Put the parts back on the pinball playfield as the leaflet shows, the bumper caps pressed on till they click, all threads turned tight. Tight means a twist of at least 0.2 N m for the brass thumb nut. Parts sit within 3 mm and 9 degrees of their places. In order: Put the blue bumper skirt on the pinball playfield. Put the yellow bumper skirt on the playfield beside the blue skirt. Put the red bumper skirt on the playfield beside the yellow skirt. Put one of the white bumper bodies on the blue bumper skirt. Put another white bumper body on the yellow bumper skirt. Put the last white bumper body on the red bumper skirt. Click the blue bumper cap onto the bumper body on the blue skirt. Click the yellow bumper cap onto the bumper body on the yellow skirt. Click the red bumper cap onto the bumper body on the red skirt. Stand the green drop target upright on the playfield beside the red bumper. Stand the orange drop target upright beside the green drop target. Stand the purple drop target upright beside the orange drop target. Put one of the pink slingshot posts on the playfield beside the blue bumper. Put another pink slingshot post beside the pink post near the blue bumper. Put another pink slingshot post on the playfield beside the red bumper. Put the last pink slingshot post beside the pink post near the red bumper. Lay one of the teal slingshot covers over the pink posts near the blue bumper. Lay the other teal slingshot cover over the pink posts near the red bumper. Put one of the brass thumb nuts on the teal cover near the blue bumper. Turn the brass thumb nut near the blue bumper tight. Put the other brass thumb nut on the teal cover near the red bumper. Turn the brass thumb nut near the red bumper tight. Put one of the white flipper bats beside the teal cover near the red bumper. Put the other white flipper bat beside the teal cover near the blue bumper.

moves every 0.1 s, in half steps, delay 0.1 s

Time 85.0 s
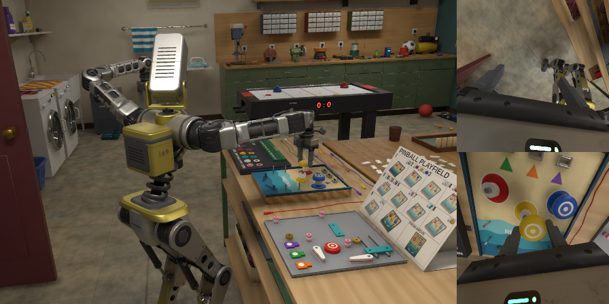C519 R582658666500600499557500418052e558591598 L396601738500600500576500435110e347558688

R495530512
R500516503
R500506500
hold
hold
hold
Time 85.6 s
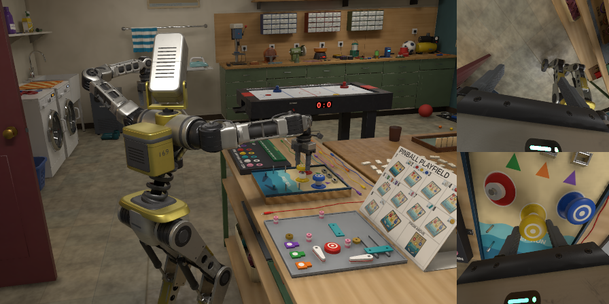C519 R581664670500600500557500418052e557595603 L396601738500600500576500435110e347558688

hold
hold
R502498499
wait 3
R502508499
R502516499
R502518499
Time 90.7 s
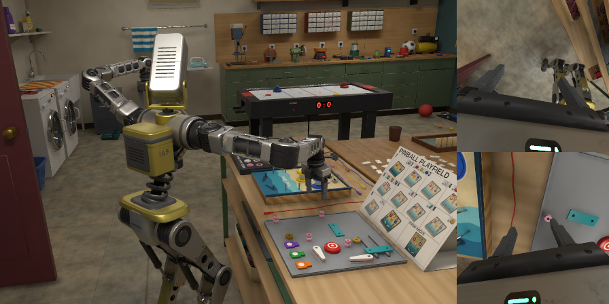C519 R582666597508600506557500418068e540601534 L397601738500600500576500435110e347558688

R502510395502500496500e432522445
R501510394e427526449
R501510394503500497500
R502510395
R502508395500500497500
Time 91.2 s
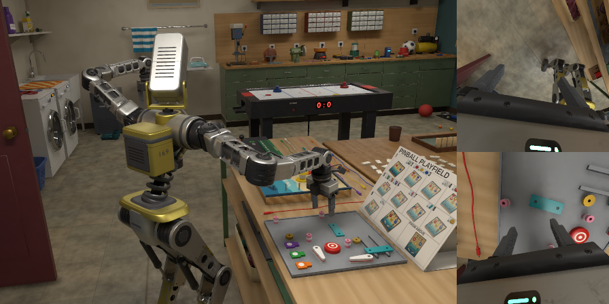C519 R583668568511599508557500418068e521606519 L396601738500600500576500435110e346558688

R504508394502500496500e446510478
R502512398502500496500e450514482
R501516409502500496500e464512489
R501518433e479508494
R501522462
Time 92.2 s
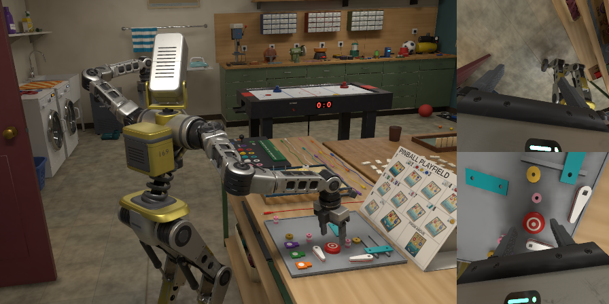C519 R583675536514599510557500418068e507609513 L396601738500600500576500435110e346558688

hold
hold
R499510498502500499500
R499522498
R499536498
R500542500
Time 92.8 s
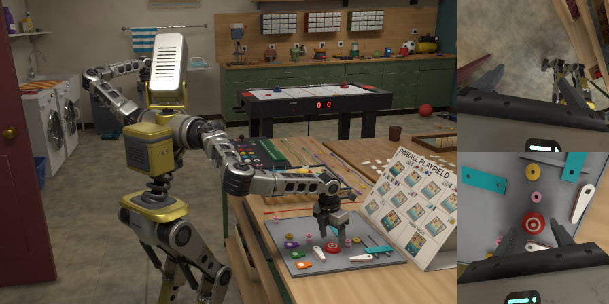C519 R583678536515598510557500418068e506610513 L396601738500600500576500435110e346558688

R500532500
R500518500e498508501
Re498510501
hold
hold
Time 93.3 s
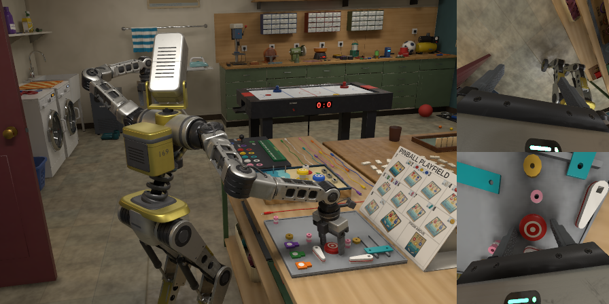C519 R583684536515598510557500418068e507612514 L396601738500600500576500435110e346558688

R500500500500500500476
hold
hold
hold
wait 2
R500488500
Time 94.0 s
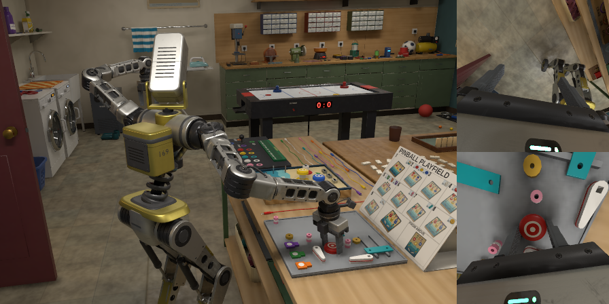C519 R583684536515598510557500418053e507612514 L396601738500600500576500435110e347558688

R500474506
R501462531
R503458561
R504466584e525492508
R504478600e539496514
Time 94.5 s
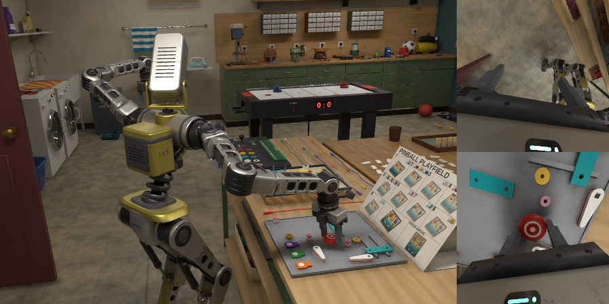C519 R583677542515598510557500418053e508609514 L396601738500600500576500435110e346558688

R505484607e547492518
R505484610e555494524
R503482608
R503482608
R503484608
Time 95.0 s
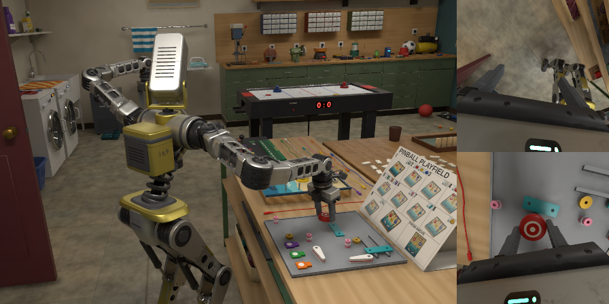C519 R585672571515598510557500418053e522607519 L397601738500600500576500435110e346558688

R505484607
R503484608
R503484608
R505482607
R505482607
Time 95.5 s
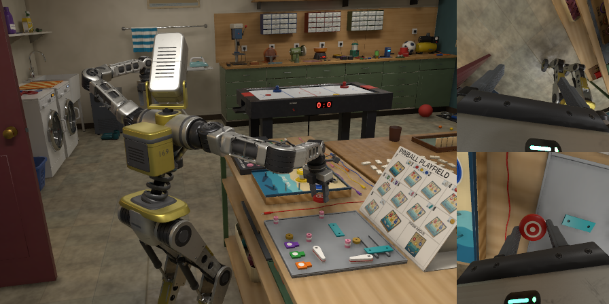C519 R585667600515598510557500418053e541601534 L397601738500600500576500435110e346558688

R503482605
R505484607e546472587
R503484608e541470594
R505482607e534474598
R503482605e526478601
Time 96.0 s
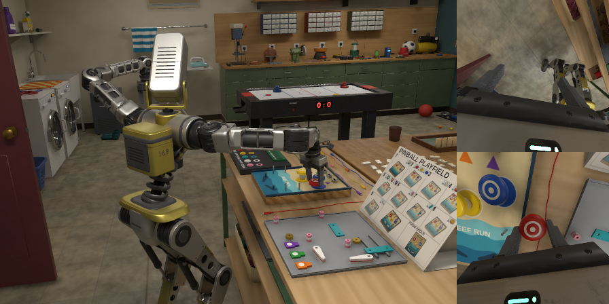C519 R587663629514598510557500418053e555593557 L397601738500600500576500435110e346558688

R505482607
R503482608
R502484607
R505484607
R505484607
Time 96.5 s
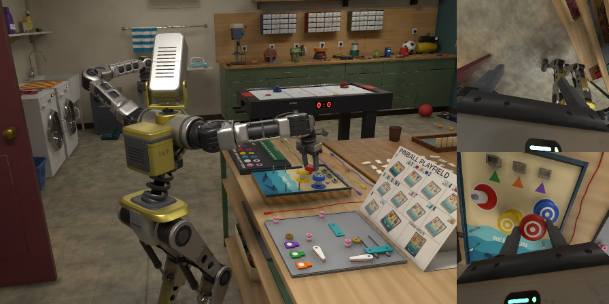C519 R587658658514598510557500418053e559589585 L397601738500600500576500435110e346558688

R503486608
R503492605
R505512591
R505532573
R505538543
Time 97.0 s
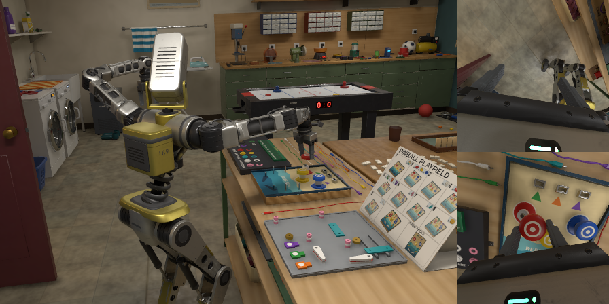C519 R588656686514599510557500418053e552593616 L396601738500600500576500435110e346558688

R504530517
R503516503
hold
hold
hold
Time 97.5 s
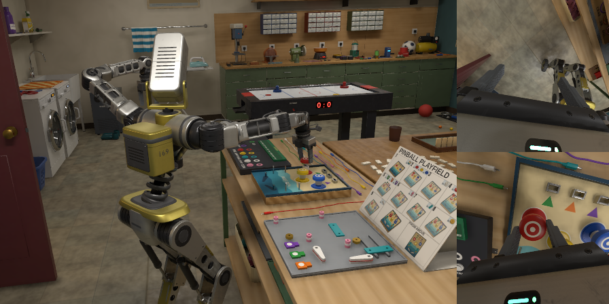C519 R589663692515598510557500418053e548598624 L396601738500600500576500435110e346558688

hold
R500508500
R499516498
R499520498
R502516499
R500514500
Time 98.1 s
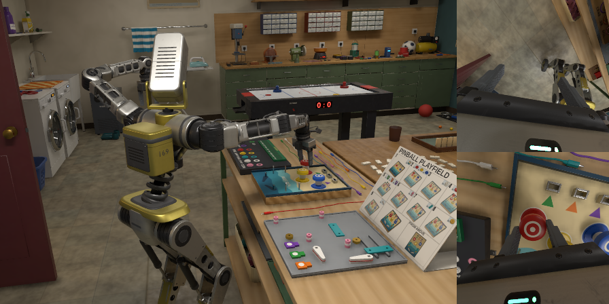C519 R589666692515598510557500418053e548599623 L397601738500600500576500435110e346558688

R500512500
hold
hold
R500508500
R502516499
R502524499498500501500
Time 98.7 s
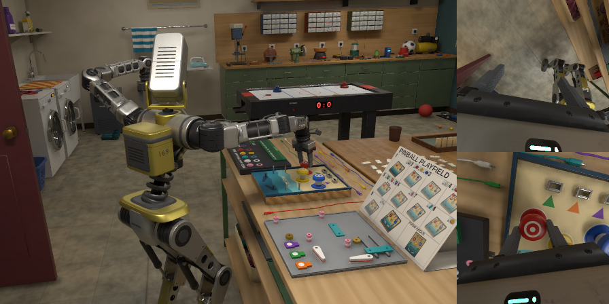C519 R589668692515598510557500418053e547600624 L396601738500600500576500435110e346558688

R502530499
R502532499
hold
hold
R502522499
R502514499
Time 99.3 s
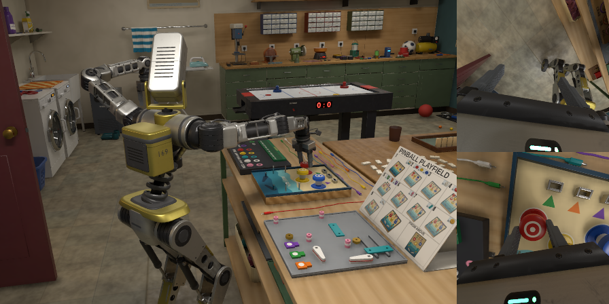C519 R589668692515598511557500418053e547601625 L396601738500600500576500435110e346558688

R502504499
R502498499
R502496499
hold
hold
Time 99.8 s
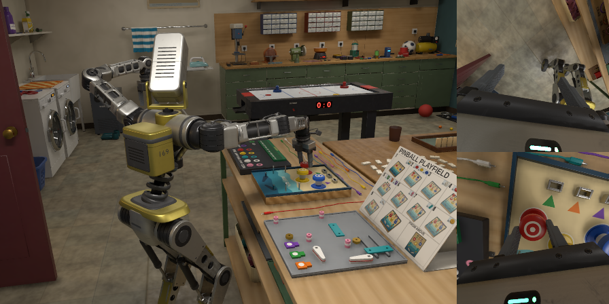C519 R588668692514599510557500418053e547601624 L397601738500600500576500435110e346558688

R502496499499500498513
hold
hold
hold
R498494501
R499482498
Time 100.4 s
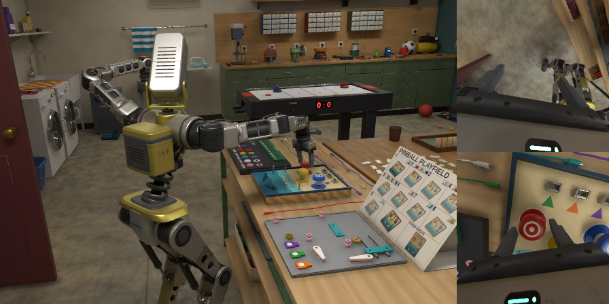C519 R589668692515598509557500418066e547600624 L397601738500600500576500435110e346558688

R497470484498502501500
R490462458498504504500
R485470431497506505500
R480488409495508507500e537464402
R475504397497508508497
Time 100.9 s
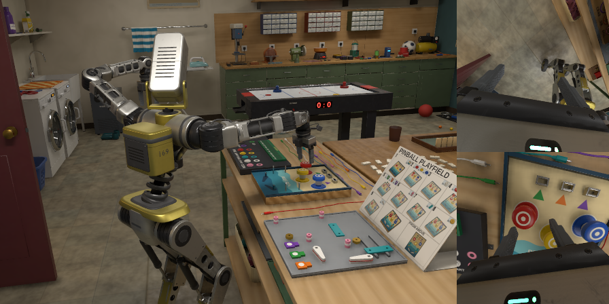C519 R587660684513599508555499416066e553594614 L396601738500600500576500435110e346558688

R475508395495508510500
R477510393495508510500
R475510395495508510500
R475508395495508510497
R475508395494508508500
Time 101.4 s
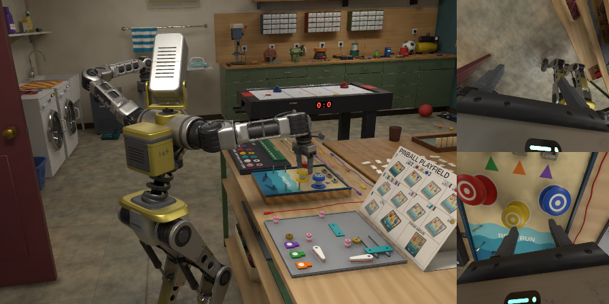C519 R580662656506600504548500412063e559590586 L397601738500600500576500435110e346558688

R475510395494508508500
R477510396497508508500
R477508396497508508496
R477508396495508510500
R477508396495508510500
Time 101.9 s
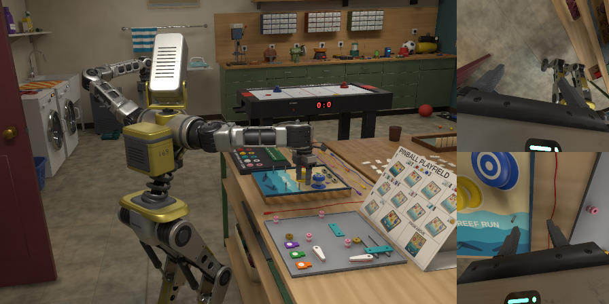C519 R574664627499600500541500409056e555594559 L397601738500600500576500435110e346558688

R475508395495508510500
R477508396497508508496
R477508396497508508500
R477508396497508508500e433532426
R477508396497508508500
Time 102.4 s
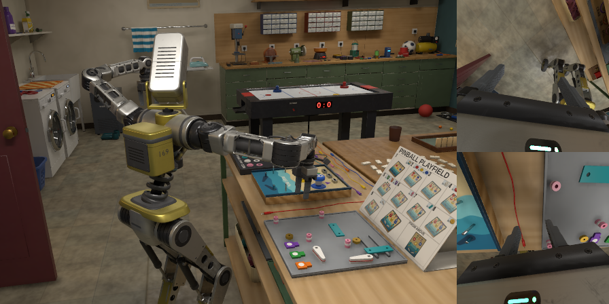C519 R567666599491600497534500406052e542600536 L396601738500600500576500435110e346558688

R475508397497508508497
R474508396495508510500
R477508396495508510500e425524453
R477508396497506508500
R477508396498506510500
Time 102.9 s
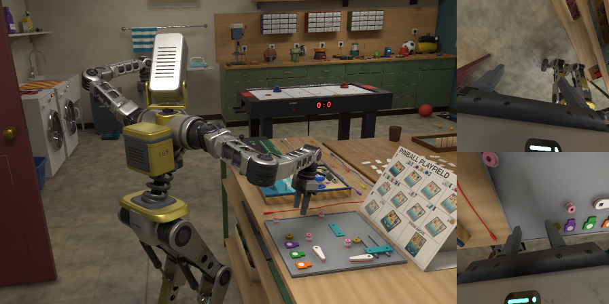C519 R561668570483598495527500404049e522608520 L396601738500600500576500435110e346558688

R477508396497508508500e434504472
R476508399497508508500
R476508399498508510500e449478481
R479510402497508508500
R480514412498508507500
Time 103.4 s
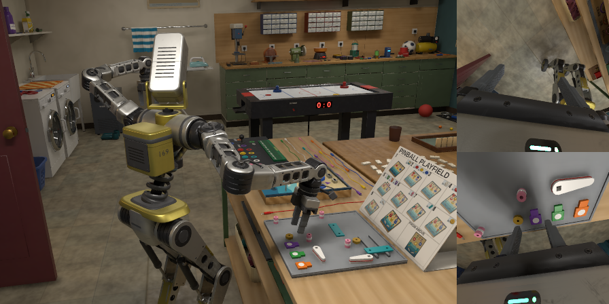C519 R554670542474597495520501402049e505607512 L396601738500600500576500435110e346558688

R485518434500506506500
R491522462
R495518485498502501500
R497508497498500501500
hold
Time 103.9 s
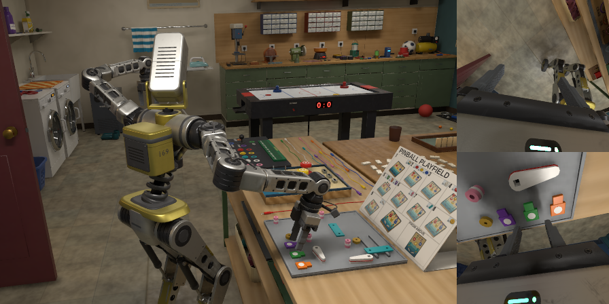C519 R551675527470595496516500401049e500605511 L397601738500600500576500435110e346558688

R501500502
hold
hold
hold
R501500502500500494500
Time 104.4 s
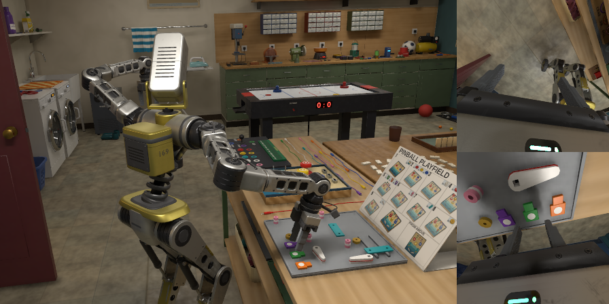C519 R551675527469595495516500401049e500605511 L396601738500600500576500435110e346558688

R501502502501500492500
R501506502503498485500
R503514500503498479500e462516496
R501530502503498485500e472520498
R500544500e493516501
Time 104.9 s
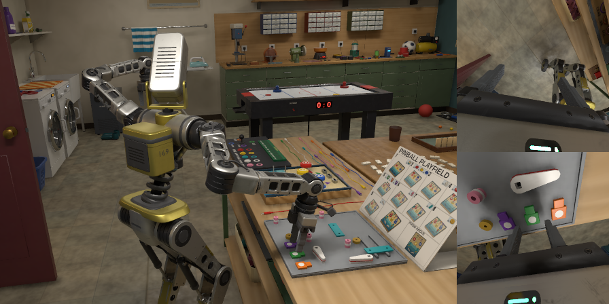C519 R551677528482598497517500401049e495606510 L396601738500600500576500435110e346558688

R500538500e501510502
R500522500
R500510500
hold
hold
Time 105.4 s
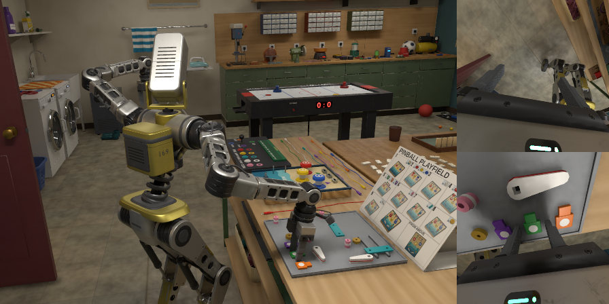C519 R551685528482598497517500402049e494609510 L396601738500600500576500435110e346558688

R500498500502500499475
hold
R500500500
hold
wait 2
R500492500500502500490
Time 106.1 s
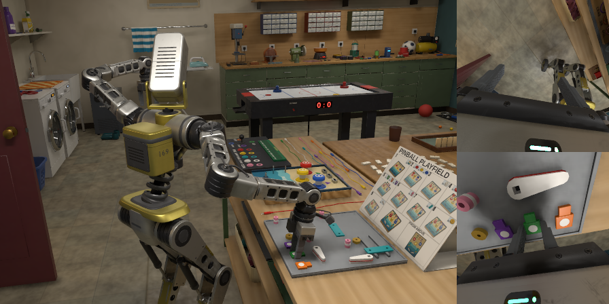C519 R551684528483598497517500402031e494609510 L396601738500600500576500435110e346558688

R501482502500506500500
R507472505500514500500
R515466511500524500500
R527468522498530501500e521504503
R536476530498534501500
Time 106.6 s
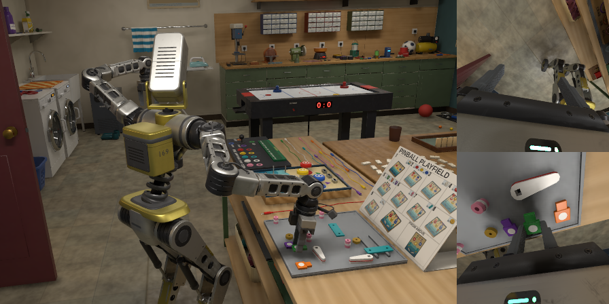C519 R553678529483599499504500400031e495608510 L396601738500600500576500435110e346558688

R543486534500536500500
R544492536500536500500
R544496536500534500500e546508513
R544496536500534500500e541512514
R544496536502534499500
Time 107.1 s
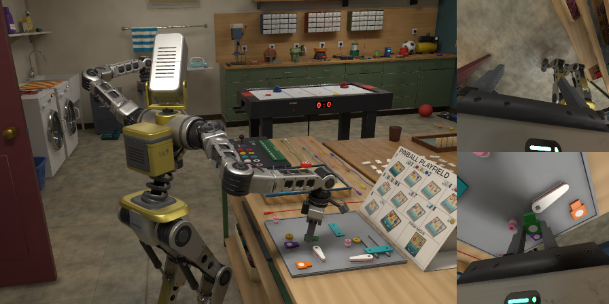C519 R565675539483598505471500404031e506610513 L396601738500600500576500435110e347558688

R546498535500536497500
R546500535499536498500
R544504533500534500500
R543514532500534500500e541502520
R540522531500534500500e535504520
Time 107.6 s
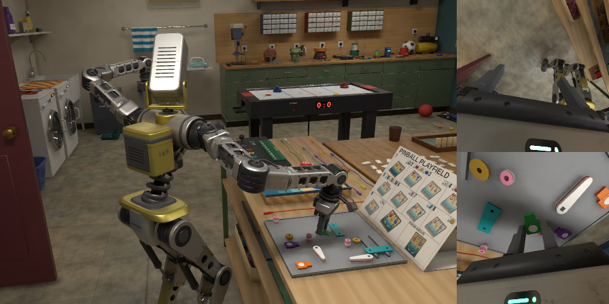C519 R577675548486599510442500419031e517610517 L397601738500600500576500435110e346558688

R531530524502532499500
R520534514500528500500
R509528508500518500500
R504520505500510500500
R500514500
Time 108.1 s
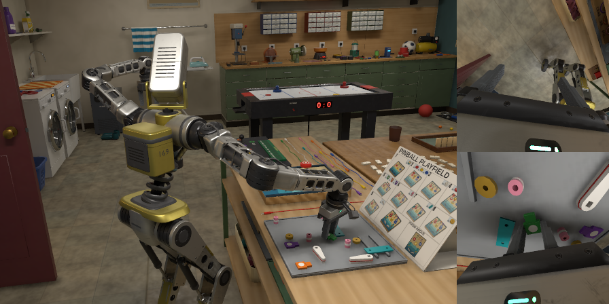C519 R583683553488598513424500435031e524610521 L397601738500600500576500435110e346558688

R500508500
hold
hold
R500500500500500500512
hold
hold
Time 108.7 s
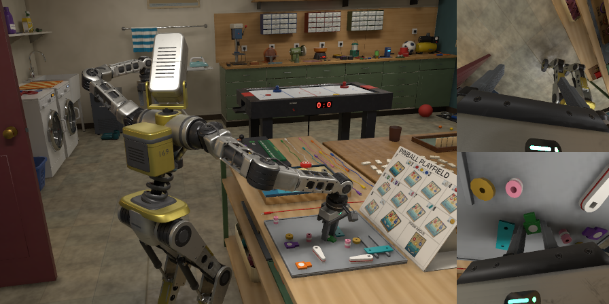C519 R583684553489598513423500436042e525610522 L396601738500600500576500435110e347558688

hold
R500498500
R500490500500498500500
R499484498500494500500
R497488500501484502500
R498494501505476503500
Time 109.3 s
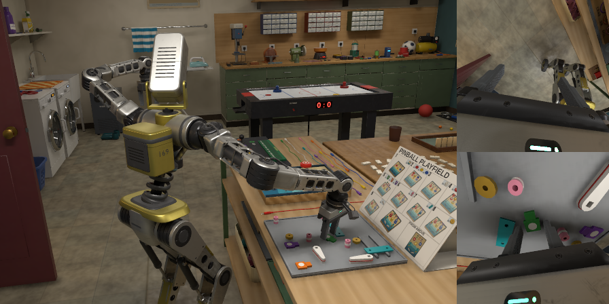C519 R583682553488598513425500433043e524610521 L396601738500600500576500435110e347558688

R498496501505470506500e513504510
R497496500504464505500
R497496500504462505500
R496496498504462507500
R497496500504462507500
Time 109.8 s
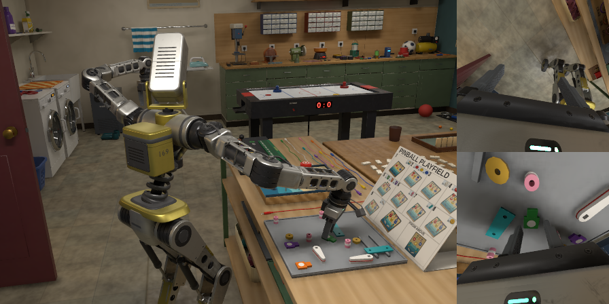C519 R582681553479597512450500414043e527609523 L396601738500600500576500435110e346558688

R497496500502464506500
R497496497502464506500
R497496497501462507500
R496496498501462507500
R497494500501462507500
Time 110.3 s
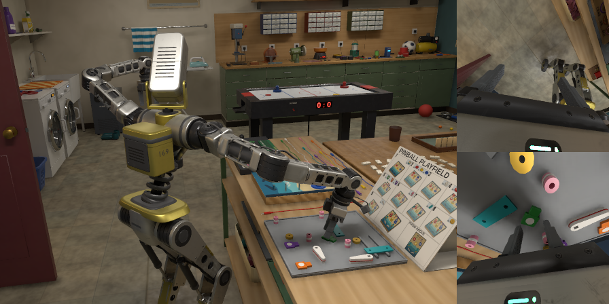C519 R582680553470595505483500401043e533606527 L397601738500600500576500435110e346558688

R497494497501462507500e522484516
R499496498499464508503
R497496497498464507500
R497496497498462507500
R497496497498462507500
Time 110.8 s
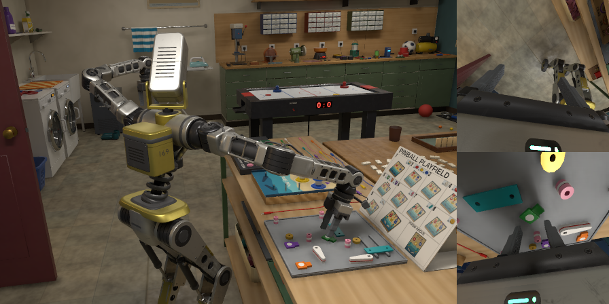C519 R581678552464593493518500402046e538603531 L397601738500600500576500435110e346558688

R499496498498462507500
R500496497498462507500
R499496496498464507500
R500496497495464507500
R499496498495462507500
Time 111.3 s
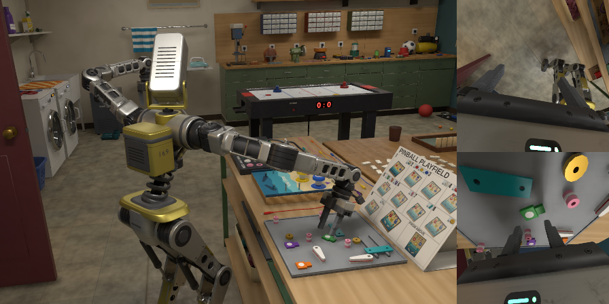C519 R581677551463590478551500414046e541601534 L397601738500600500576500435110e346558688

R499496498495462507500
R500496497495464504500
R502496499495462504500
R500498497494462505500
R502498499493462504500
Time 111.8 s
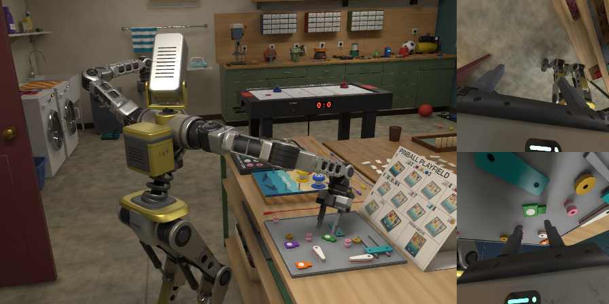C519 R581676551469587461578500438046e542601535 L396601738500600500576500435110e346558688

R502498499493464504500
R502498499494464502500
R502498499494462502503
R502498499493462504500
R503498500493464504500
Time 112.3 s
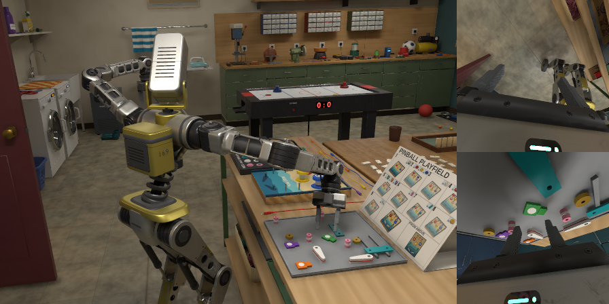C519 R581676550483583447595500469049e542601535 L396601738500600500576500435110e346558688

R503498500493464501500
R503498500493462501500
R503498500493462501500
R504498502493464501500
R503500503493464498500
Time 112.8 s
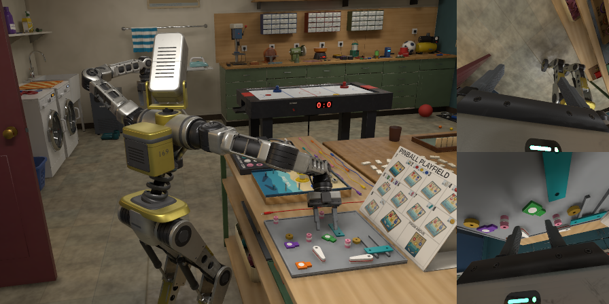C519 R582675551503579439600500504049e540601534 L396601738500600500576500435110e346558688

R503500503493462498500
R504498502493462498500
R505498503493462498500e481506484
R504500505493462498500
R504500505495464497500
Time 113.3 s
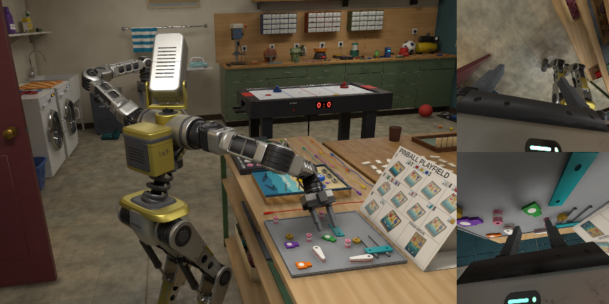C519 R583675551526575439592500539049e537601530 L397601738500600500576500435110e346558688

R503500503495466497500
R504500505495470497500
R503500503496478498500
R501500502499486498500
R501500502499494498500
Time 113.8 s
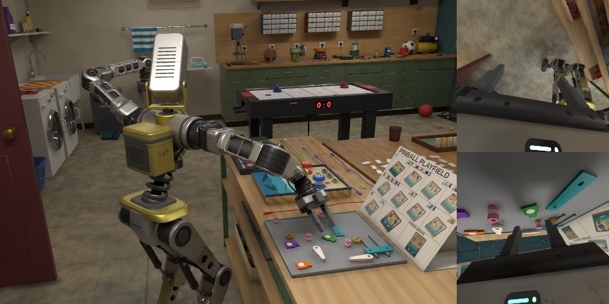C519 R584675552544571445578500562049e533601526 L397601738500600500576500435110e347558688

hold
R500502500500500500500
hold
hold
hold
R500508500
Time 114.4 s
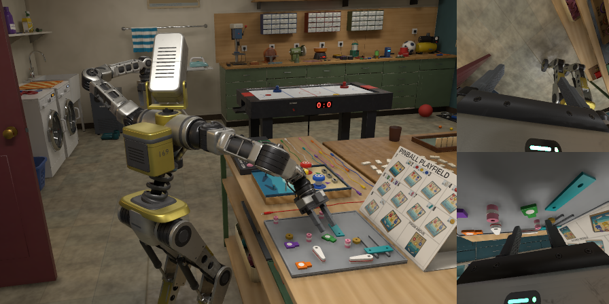C519 R584675553545571446577500564049e532601526 L396601738500600500576500435110e347558688

R499518498
R500530500
R500536500e524494519
R500528500e521494519
R500516500
